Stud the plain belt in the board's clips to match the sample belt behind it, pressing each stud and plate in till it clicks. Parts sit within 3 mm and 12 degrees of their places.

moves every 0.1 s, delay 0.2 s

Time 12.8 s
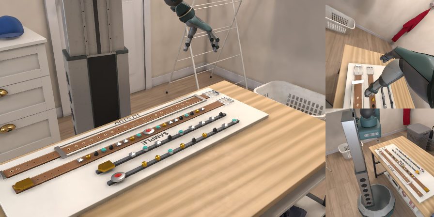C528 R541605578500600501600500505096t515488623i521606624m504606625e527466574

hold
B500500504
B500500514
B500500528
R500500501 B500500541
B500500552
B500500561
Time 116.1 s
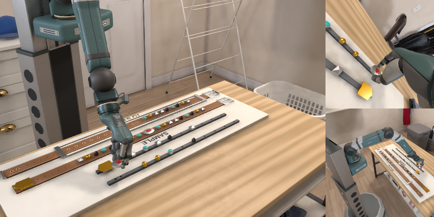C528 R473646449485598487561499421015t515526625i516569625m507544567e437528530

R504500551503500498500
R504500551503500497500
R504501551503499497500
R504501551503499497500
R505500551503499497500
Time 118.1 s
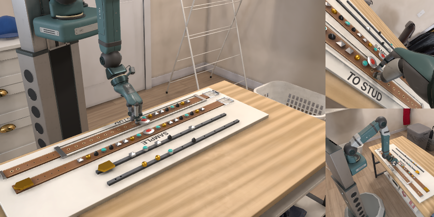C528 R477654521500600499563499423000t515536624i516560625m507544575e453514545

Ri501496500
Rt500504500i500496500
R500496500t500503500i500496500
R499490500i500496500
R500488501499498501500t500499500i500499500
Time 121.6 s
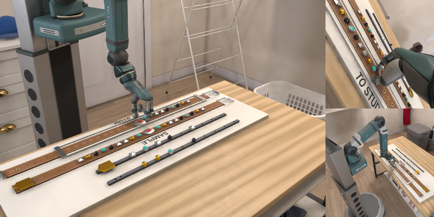C528 R484654526492598484584499446020t515523624i515571626m507544575e458514550

hold
hold
R500497499502504499500t500498500i500502499
R499495498505508497500t500496500i500503499
R499495497506511496500i500503500
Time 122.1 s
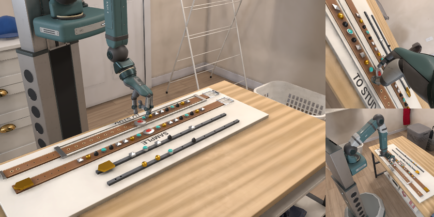C528 R484651526492598484584499446020t515522624i515571626m507544575e457511552

R499496495507513494500t500498500
R498496494507514494500
R498496494506514493500
R498497494506514493500
R498499494506514493500
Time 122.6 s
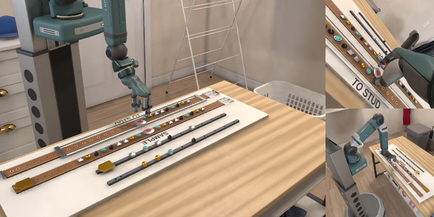C528 R483649525498600497571499429025t515519624i515575626m507544575e455508551

R497500494505514492500
R497500494504514492500
R497501494504513492500
R497502495504513492500
R497502495504513491500
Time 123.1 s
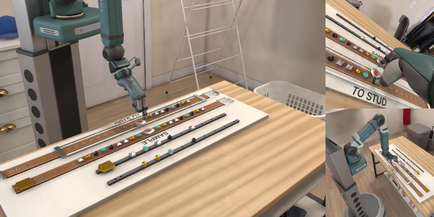C528 R483648522515599507547499412025t515519624i515575626m507544575e452509548

R497503495503513491500
R497504496502512491500
R498504497502510491500
R498505498502509493500
R498505498501507494500
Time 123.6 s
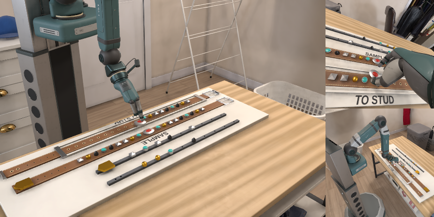C528 R482649519531595508527499404025t515519624i515575626m507544575e452513546

R499504499
R500502500
R500501500500500500500
hold
hold
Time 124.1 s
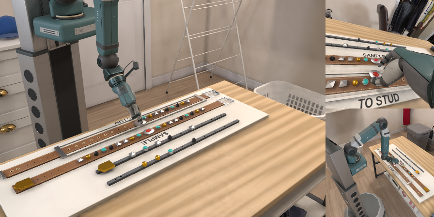C528 R482651519540591506517499401025t515519624i515575626m507544575e453517544

R499505500
R499510500
R500510500
R500507500
R500504500
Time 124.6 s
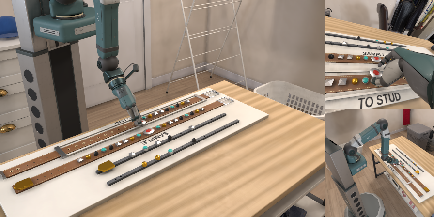C528 R482654519540591506517499401025t515519624i515575626m507544575e453519543

hold
hold
Rt500505500i500494500
hold
Rt500505500i500494500
Rt500504500i500494500
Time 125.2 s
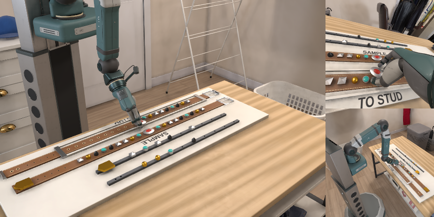C528 R482655519540591506517499401024t515520624i515574626m507544575e454521542

Rt500504500i500494500
Rt500501500i500497499
Rt501505499i501494498m500500497
Rt501506499i501494498
R500499500t501508498i501493498m500500497
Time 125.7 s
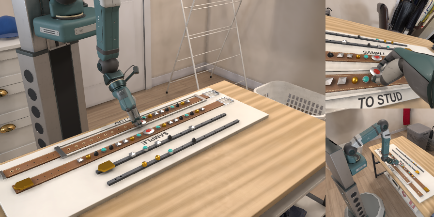C528 R482655519540591506517499401017t515523625i515567626m507544575e454521542

R500495500m500500497
R500490500m500500497
R500491501500498502500t500507499m500500497
R500495501499495505500
R500497501498492507500m500500497
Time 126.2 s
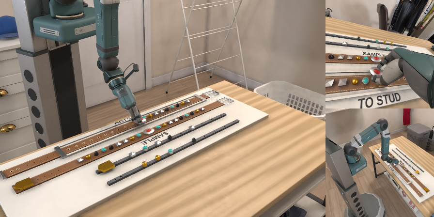C528 R482652519539592506518499402016t515524624i516567625m507544569e453517543

R500497502498490509500
R499497503498489509500
R498498503497489509500m500501498
R498499503497488509500
R499499503496488509500
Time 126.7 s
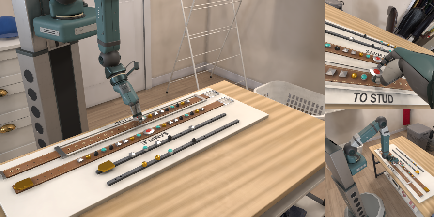C528 R481651520525597508534499406016t515524624i516567625m507544566e452514545

R499499503496488508500
R499499503496487508500
R499500504495487508500
R499500503495487508500
R500500502496489506500
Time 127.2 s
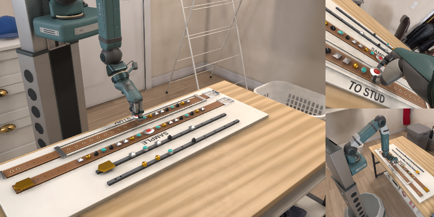C528 R480651521507600503555499417016t515524624i516567625m507545565e452511547

R500500502496492504500
R500501501498495503500
hold
R500500500500500500500
hold
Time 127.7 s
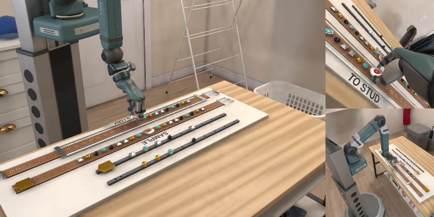C528 R479651522498600497568499427016t515524624i516567625m507545565e453511548

R500500500
hold
R500501500
R500503500
R501506499
R501506500
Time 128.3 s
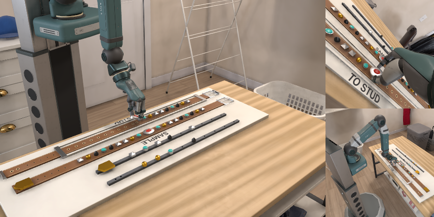C528 R479652522498600497568499426016t515524624i516567625m507545565e453511548

R500503500
R499502499
R498502499
R499502499
R499502499
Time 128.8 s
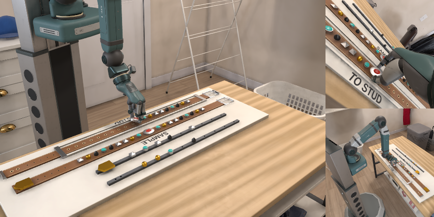C528 R479654522498600497568499426016t515524624i516567625m507545565e454514547

R498503499500501500500
R498503499
R499503499
R499503499
hold
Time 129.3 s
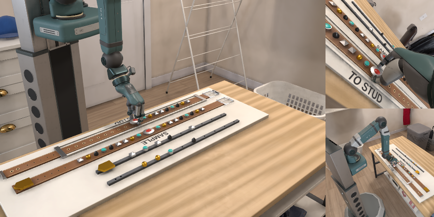C528 R478655521498600497567499426016t515524624i516567625m507545565e454515546

R500501500t500506499i500495499
Rt500502500i500498500
Rt500499500i500501500
Rt500496500i500503500
Rt500494500i500505500
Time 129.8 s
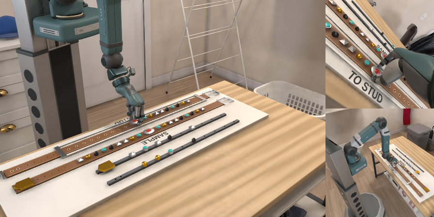C528 R478656521498600497567499426017t515524624i515568625m507545565e454515546

Rt500493500i500507500m500499504
Ri500508500m500499507
Rt501492500i500509500m500499507
Rt501491501i500510501m499500505
Rt500490501i499511501
Rt501489501i499511501m500500502
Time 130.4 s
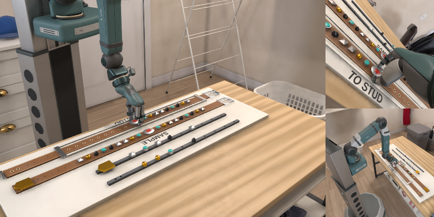C528 R478656521498600497567499426018t515523624i516570624m507544571e454515545

Ri499512501
R500501500t500488501i498513501m500500501
R500497500t500487501i498514501
R500492500t500498502i498504502
R502487496t500502501i500498501
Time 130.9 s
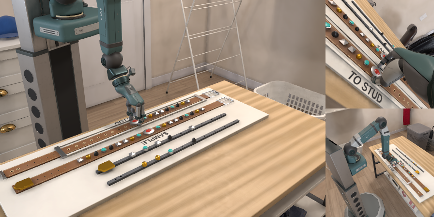C528 R478655521498600497567499426023t515521624i515574625m506544574e454515546

R506483490500501499500i501488500
R513485480500502499500t500508499
R519490470i500495499
R524496462501502500500t500509498i500493498m500500497
R527498457t500501500i500497500m501500500
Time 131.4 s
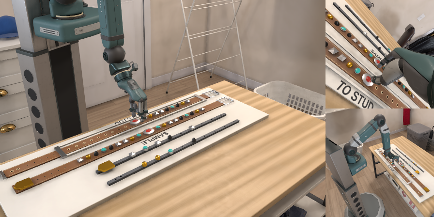C528 R484648513499600497566499425017t515524624i515569626m506544574e451510548

R528499456500502499500t500503499i500495499m500500499
R529499456500502499500t500497501i500502501m500500502
R529500455500502499500t500499500
R527500456500502499500t500498501
R524501460500502499500
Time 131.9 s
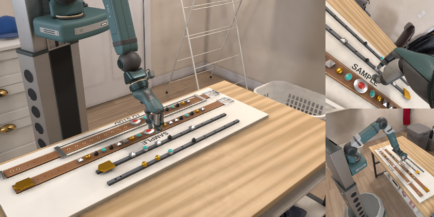C528 R500648489499600499563500422013t515527624i515567625m506543574e453518543

R521503466
R515506477500501499500
R509507487
R504505494
R501503498499500499500
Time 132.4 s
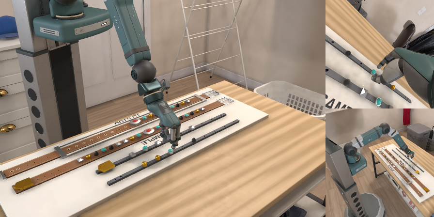C528 R510650474500600500561500421014t515526625i515567626m506543574e455529540

hold
R499501501
hold
R500500500
R500500500
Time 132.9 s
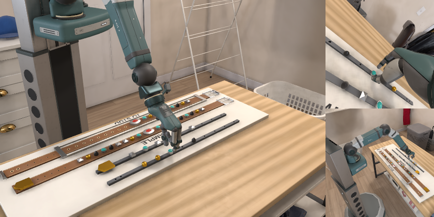C528 R510651473501600499561499420014t515526625i515567626m506543574e455531539

R500505500
R500510500
R500510500
R500507500
R500504500
hold
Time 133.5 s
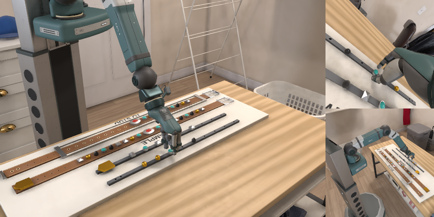C528 R510654473501600499561499420014t515526625i515567626m506543574e456534538

hold
Rt500507500i500494500
hold
Ri500494500
Rt500505500i500494500
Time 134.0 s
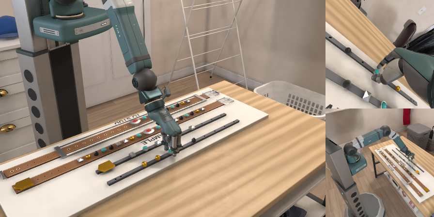C528 R510655473501600499561499420010t515529625i515565626m506543574e456535538

Rt500502499i500497499
Rt501505498i501495498m500500498
R500499500t500505498m500500497
R500494500t500507499i501494499
R499489501m500500497
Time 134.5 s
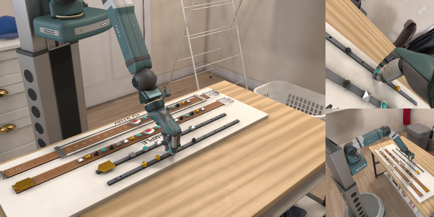C528 R510655473501600499561499420005t515532624i516561625m506544573e456535538

R497486504
R492486508m500500497
R484489516500501500500
R476493525
R469496533
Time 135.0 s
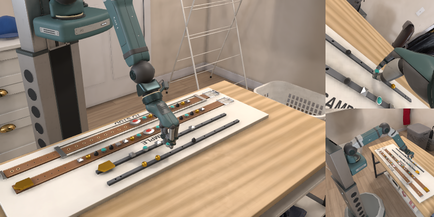C528 R506649477501600499560498420005t515532625i516561626m507544569e454526540

R465499537501501500500
R463500537501502500500
R463500537
R464501538501502501500
R464501538501502500500
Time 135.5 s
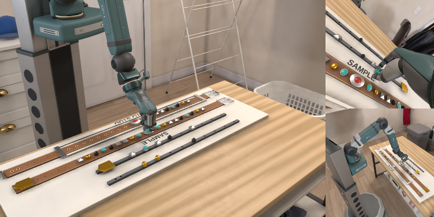C528 R489648494501600498558498419005t515532625i516561626m507544568e450515543

R467503534500502500500
R472506528
R481511519501501501500
R489514511
R495514505
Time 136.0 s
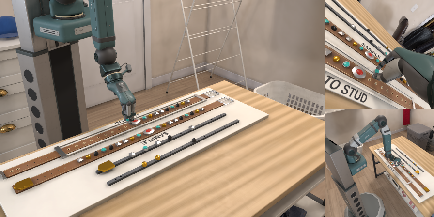C528 R471650513501600499556498417005t515532625i516561626m507544568e446510543

R498511502t502506498
R499506500
R500502499
R500501500
hold
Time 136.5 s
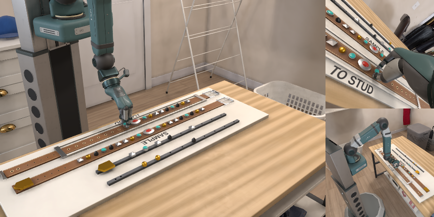C528 R470655514500600499555499417005t516532625i516561626m507544568e447514541

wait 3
R500501499t500504499i500495499
Rt500501500i500498500
Rt500499500i500501500
Rt500497500i500504500
Rt500495500i500506500
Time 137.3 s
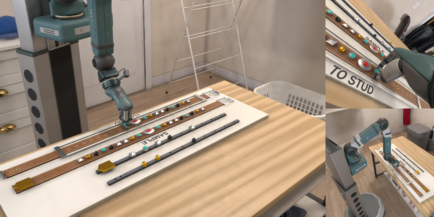C528 R470655514500600499555499417006t515531625i515561626m507544568e447515541

Rt500493499i500508499m500500502
Rt500497499i500504499m500499503
Rm500500505
Rt500501500m500500503
Ri500499500m500500502
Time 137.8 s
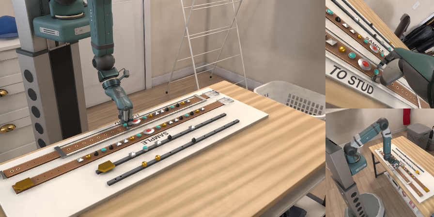C528 R470655514500600499555499417015t515525624i516568625m507543571e447515541

Rm500500502
R499495500
R500490500
R502486496t500504499i500496499m500501499
R506485490t500499500i499500500m500501500
R512488480t500503499i500497499m500500499
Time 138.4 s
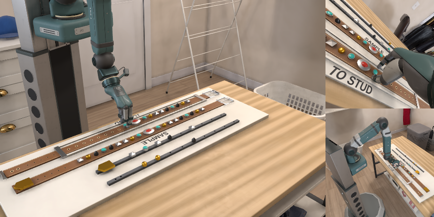C528 R470653514500600499555499417014t515526624i516568625m507543574e446511542

R519491469500501500500t500502500m500500497
R523496461
R526499456i500499500m500500497
R527499455m500500497
R527499455i500502500m499500503
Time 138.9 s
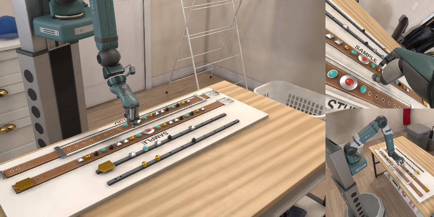C528 R478648501500600499555499416009t516529624i516564624m507544571e446510543

R527499454t499498501i499502501m499500502
R527500455m500500502
R524501459m500500502
R520503466t500499500
R514505476
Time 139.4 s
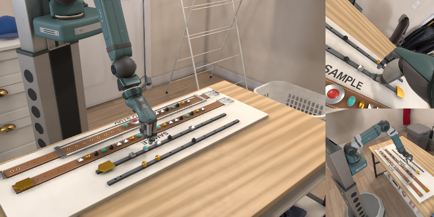C528 R495648474500600500555500416012t515528625i515566625m506544572e449524537

R508507486
R503506494
hold
R500501500
hold
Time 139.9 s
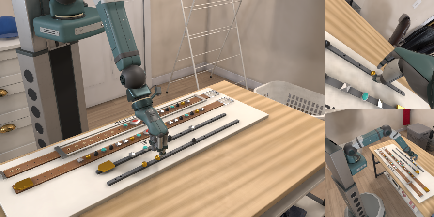C528 R500651465500600500555500416012t515527624i515566626m506543574e450531535

hold
hold
R500505500
R500510500
R500511500
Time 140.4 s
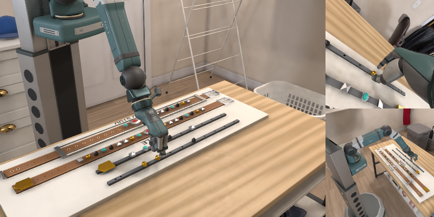C528 R500651465500600499555499416012t515527624i515566626m506543574e450531535

R500508500
hold
hold
Rt500506500i500494500
hold
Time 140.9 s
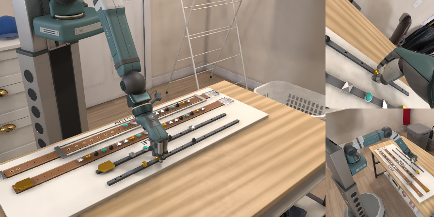C528 R500655465500600499555499416012t515527624i515566626m506543574e451535535

Ri501494500
Rt500505500i501494500
Rt500501499i500498499
Rt501504498i501495498m500500499
R500500500m500500497
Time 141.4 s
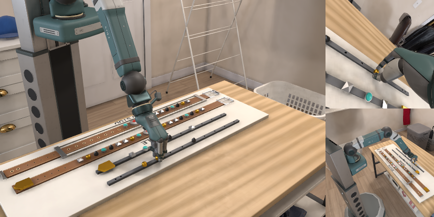C528 R500655465500600499555499416004t515532625i516560626m506544574e451535535

R500495500t501506499i501495499
R500489501m500500497
R497486504
R493486509t500505499m500500497
R485489518500501500500
